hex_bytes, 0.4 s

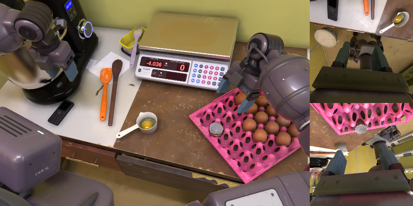R 148 657 488, -43 86 -26, 51 0 -86, 80. L -334 532 534, 0 100 0, 95 0 -31, 52. Camera 818, -10 80 60, 99 13 0

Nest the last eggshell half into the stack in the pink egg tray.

8077FB77F80080080026E801800800800800800722
